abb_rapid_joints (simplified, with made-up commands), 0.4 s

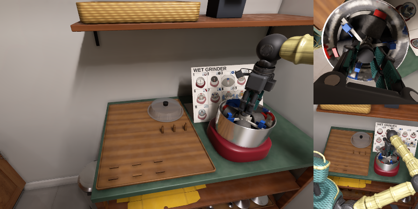R joints 135 50 52 105 -64 -82 -4, 705 -290 205, 0 0 -100, 74 -67 1, 37. Torso joints 560. Base. Head 8 34. Camera 138 11 567, 82 11 -56, 14 -99 0
MoveAbsJ [135.0,49.6,51.8,105.5,-64.1,-82.2,-3.7], v10, fine, tool0;
g_MoveTo 37.2;
Set_torso [560.4];
Set_base [0.0,0.0,0.0];
Set_head [7.9,34.2];

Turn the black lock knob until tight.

MoveAbsJ [135.1,49.6,51.8,105.4,-64.0,-82.3,-3.7], v10, fine, tool0;
g_MoveTo 47.7;
Set_head [7.8,34.2];
